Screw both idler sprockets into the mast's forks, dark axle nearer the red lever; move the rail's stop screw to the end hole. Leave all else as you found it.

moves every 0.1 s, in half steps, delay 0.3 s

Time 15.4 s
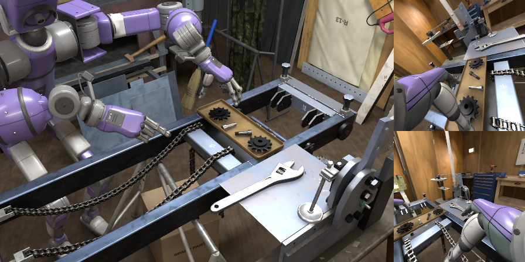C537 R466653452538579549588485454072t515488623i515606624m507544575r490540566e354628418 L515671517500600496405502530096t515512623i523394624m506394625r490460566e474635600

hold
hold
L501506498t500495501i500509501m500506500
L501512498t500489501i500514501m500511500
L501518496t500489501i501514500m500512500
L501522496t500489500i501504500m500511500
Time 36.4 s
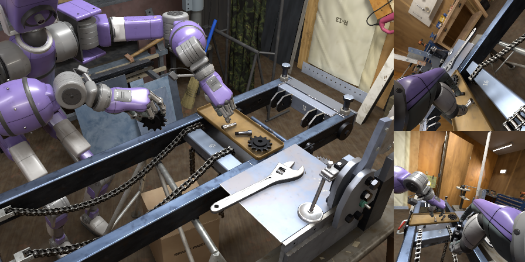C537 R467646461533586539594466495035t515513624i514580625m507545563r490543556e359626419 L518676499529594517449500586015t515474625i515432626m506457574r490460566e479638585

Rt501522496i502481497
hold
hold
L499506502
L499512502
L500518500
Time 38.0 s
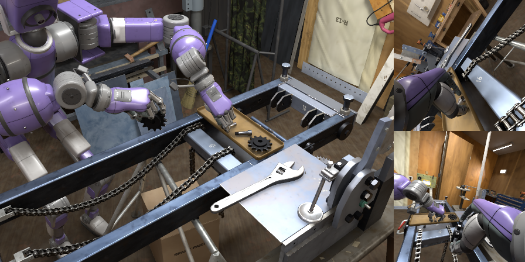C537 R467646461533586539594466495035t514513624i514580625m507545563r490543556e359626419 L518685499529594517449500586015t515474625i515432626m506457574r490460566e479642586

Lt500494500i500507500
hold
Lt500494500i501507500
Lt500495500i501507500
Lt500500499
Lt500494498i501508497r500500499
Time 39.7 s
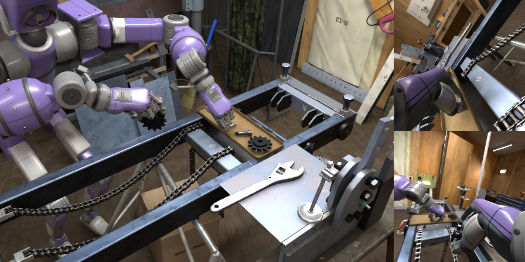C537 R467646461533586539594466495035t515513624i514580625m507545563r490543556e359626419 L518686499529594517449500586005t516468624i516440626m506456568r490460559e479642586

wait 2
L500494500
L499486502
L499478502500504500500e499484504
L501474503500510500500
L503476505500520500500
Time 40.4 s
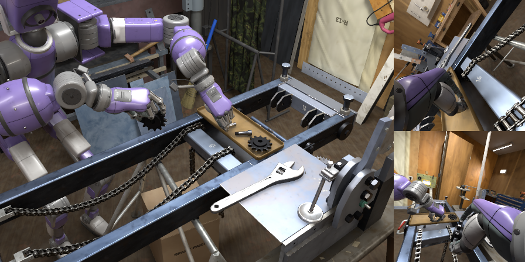C537 R467646461533586539594466495035t515513624i514580625m507545563r490543556e359626419 L518685499529594517449500586006t516468624i516440626m506455564r490458557e479642586

L503484509500530500500
L505488512500538500500
L505494512500542500500t501491497i501509497r500499500
L506496515500546500500
L506498515500546500500t501490497i502510497r500499499
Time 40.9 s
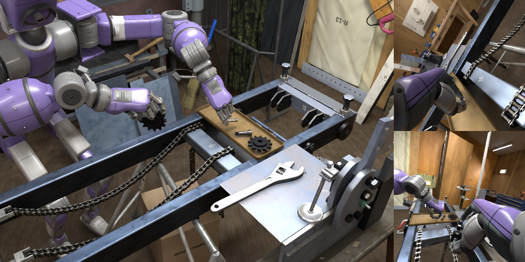C537 R467647461533586539594466495035t515513624i514580625m507545563r490543556e359625419 L519680501532594512465500594005t516468624i516440626m506455564r490458557e478639589

L506498515500546500500t501488496i502512496m500500499
L506500513500546500500t501486496i502513495
L506500513500548500500t501485495i502515494
L506498515500548500500t502483495i503517494
L506500515500546500500i503516494
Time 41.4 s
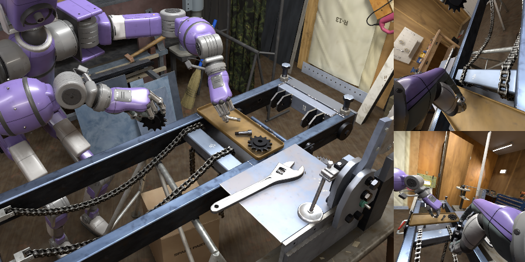C537 R467646461533586539594466495035t515513624i514580625m507545563r490543556e359625419 L520679504534594498506500600005t516468624i516440626m506455563r490457556e476639594

L506500513500546500500e506500481
L506500513500548500500
L508498513501548498500
L508500513501548498500
L507502511500546500500
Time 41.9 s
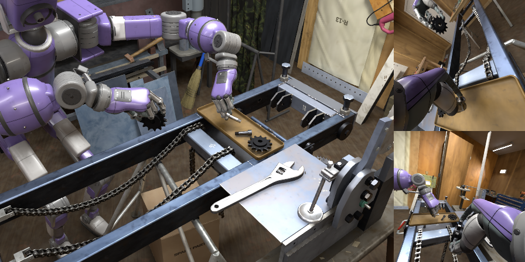C537 R467646461533586539594466495035t515513624i514580625m507545563r490543556e359625419 L522679507530594484547500588004t516467624i516440625m506455563r490457556e477640592

L507502511500544500500
L507506511501540498500t501486495i502514495
L508512509501532498500t501488496i501512496
L504520506502522501500t501489497i501511497
L503524503502512501500t501493498i501507498
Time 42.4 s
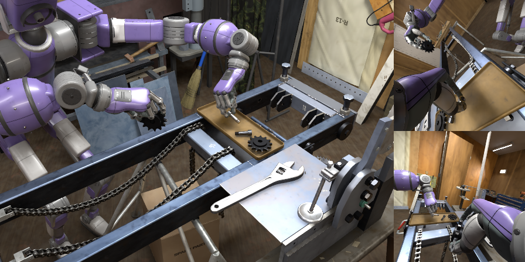C537 R467646461533586539594466495035t515513624i514580625m507545563r490543556e359625419 L524679509521594472579501561004t516467624i516440625m506455563r490457556e479641582

L501524503
L499518502501502498500
L500510500m500500501r500500501
hold
hold
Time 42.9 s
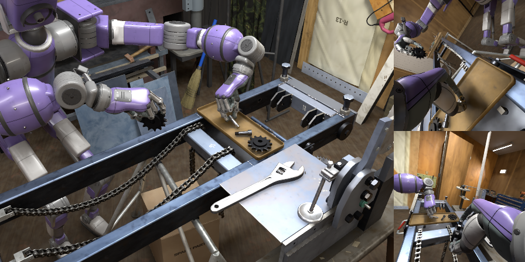C537 R467646461533586539594466495035t515513624i514580625m507545563r490543556e359625419 L524685511517594470587500549005t516468624i516440626m506455563r490457556e480643574

hold
L499500502t500494498i500506498
Lt500498500i500502500
Lt500501500i500499500
Lt500501500i500499500
Lt500502500i500498500
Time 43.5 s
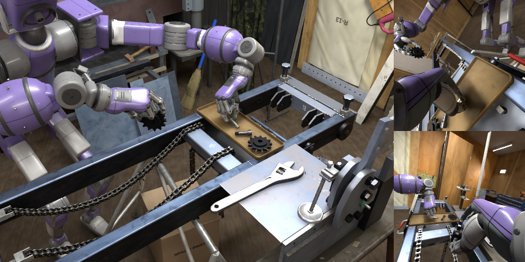C537 R467646461533586539594466495035t515513624i514580625m507545563r490543556e359625419 L524686511517594470587500549006t516468624i516440626m506455564r490457557e480643574

Lt500502500i500498500
Lt500505500i500494500m500500501r500501501
Lt500504500m500502504r500502504
Li499496500m500501503r500501505
Lm500501507r500501505
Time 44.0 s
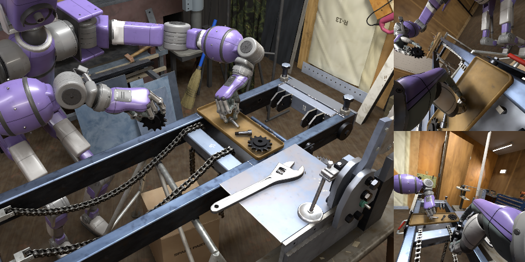C537 R467646461533586539594466495035t515513624i514580625m507545563r490543556e359625419 L524686511517594470587500549010t516471624i516437626m506455564r490457557e480643575

Lm500500503r500501505
Lm500500502r500501504
L500498500m500500502r500501503
L500492500m500499503
L500484500500498500500m500500502
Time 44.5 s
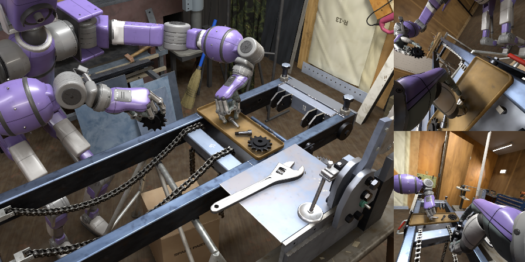C537 R467646461533586539594466495035t515513624i514580625m507545563r490543556e359625419 L524686511517594470587500549015t516474624i515431626m506457570r490459564e480643575

L498474499501494503500m500500502
L498468499501488503500m500500502e499482515
L499472497503476503500
L501478498504464506500
L501484498506454508500
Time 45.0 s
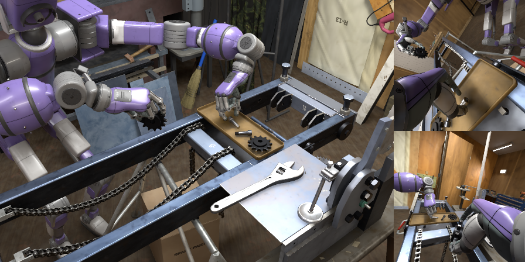C537 R467646461533586539594466495035t515513624i514580625m507545563r490543556e359625419 L524682510517594471586500552015t516474624i515431626m506457573r490460566e480642575

L499488497506448508500
L499492497506446508500
L499494497506444508500
L499494497505446510500e491488533
L501496498503444511500
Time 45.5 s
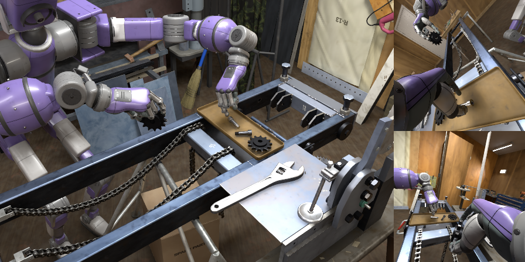C537 R467646461533586539594466495035t515513624i514580625m507545563r490543556e359625419 L524677510521596483560501580015t516474624i515431626m506457574r490460566e479640583

L503496499503444511500
L501498498503444511500
L501500498501444511500
Rt501523496i502482498 L501500498499444510500
L503498499496446511500
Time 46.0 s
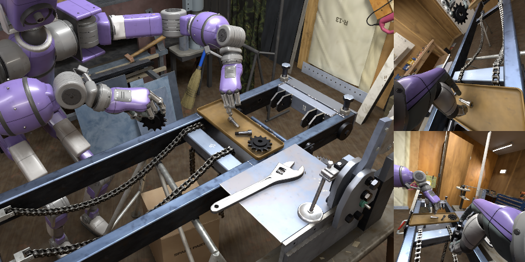C537 R467646461533586539594466495035t515513624i514580625m507545563r490543556e359625419 L524676510516599497513501599015t516474624i515431626m506457574r490460566e477638591

L503498499496444511500
L502500501496444511500e497490510
L502500501494444511500
L501500503493444508500
L499500502493444508500
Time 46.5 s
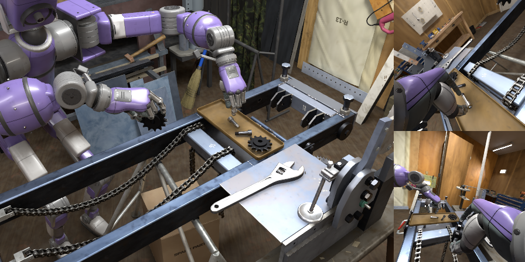C537 R467646461533586539594466495035t514513624i515581625m507545563r490543556e359625419 L525676510506600502462501593015t516474624i515431626m506457574r490460566e476637595

L499500502493444508500
L500500500491444508500
L500500500489444507500
L499500502489442507500e502496492
L499500502490442505500
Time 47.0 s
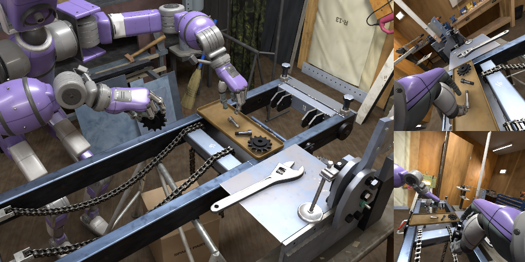C537 R467646461533586539594466495035t514513624i515581625m507545563r490543556e359625419 L525676510498600497422501562015t516474624i515431626m506457574r490460566e476636596

L499498502491446503500
Rt503522496 L499500502489444503500
L499500502489442501500
L497502501490444499500
L496500501488444498500e508498475
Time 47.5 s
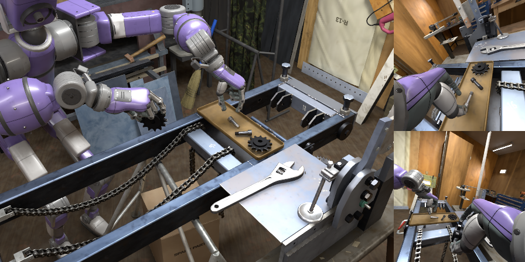C537 R467646461533586539594466495035t514513624i515581625m507545563r490543556e359625419 L525676510498599486401501516015t516474624i515431626m506457574r490460566e477635594

L497500501488446498500
L497500501490452499500
L497500501494464500500
L498500499496474499500
L500500500498486499500
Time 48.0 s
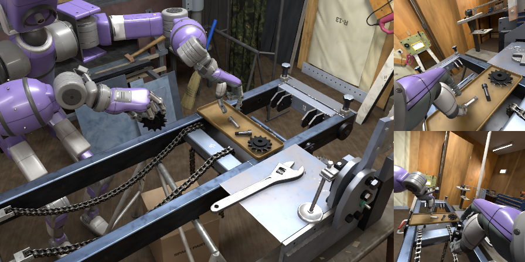C537 R467646461533586539594466495035t515513624i515581625m507545563r490543556e359626419 L524676510509597477406501466015t516474624i515431626m506457574r490460566e479636587

hold
hold
hold
L500506500
L500512500
L499520502
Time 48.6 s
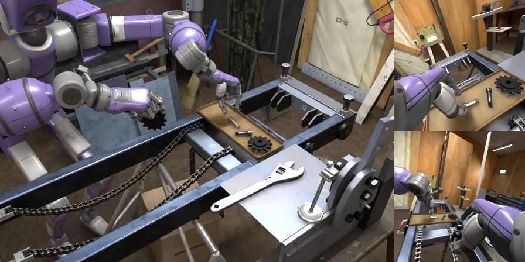C537 R467646461533586539594466495035t515513624i515581625m507545563r490543556e359625419 L524676510513596476413500451015t516474624i515431626m506457574r490460566e480637583

L499526502
L500528500501500498500
L500524500
L500524500
L502518501
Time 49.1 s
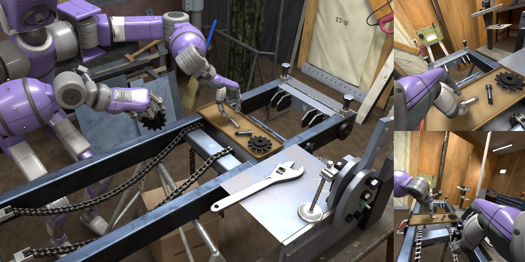C537 R467646461533586539594466495035t515513624i515581625m507545563r490543556e359625419 L524681511513596476413500451015t516474624i515431626m506457574r490460566e479638583

Rt504522496 L500514500500498500500
L500508500
L500504500
hold
hold
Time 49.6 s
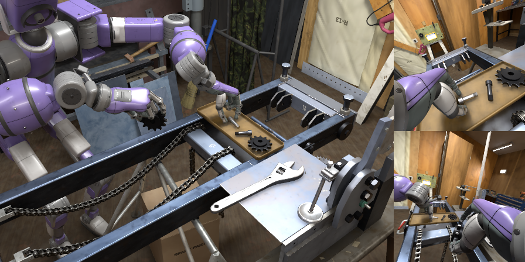C537 R467646461533586539594466495035t516513624i515581625m507545563r490543556e359625419 L524686510514596476413500450015t516474624i515431626m506457574r490460566e479641583

hold
Rt501522496 Lt499495500i500507499
hold
Li500507500
Lt500496500i501505500
Lt500496500i500505500
Lt501500500i500502500
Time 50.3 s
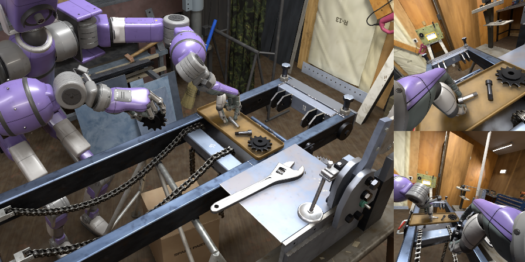C537 R467646461533586539594466495035t516513624i515581625m507545563r490543556e359625419 L525686510514596476413500450010t515471624i515436625m507457574r490460566e479641583

Lt501494498i501508498m500500499r500500499
Lt501487496i502514495m500500497r500500497
Lt501483494i503518493
Lm500500497r500500497
Lt502482494m500500497r500500497
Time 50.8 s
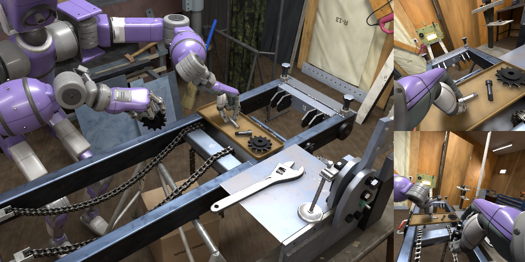C537 R467646461533586539594466495035t516513624i515581625m507545563r490543556e359625419 L525686510514596476413501450006t515469625i515440626m507457574r490460566e479641583

Rt500522496 Lm500500497
Lm500500497r500500497
hold
Lm500500497r500499497
hold
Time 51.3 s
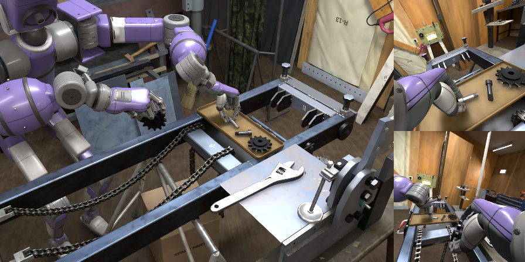C537 R467646461533586539594466495035t516513624i515581625m507545563r490543556e359625419 L525686510514596476413500450004t515468624i516441625m507456569r490460561e479641583

Lm500500497r500499498
hold
hold
Lm500499498r500502501
hold
hold
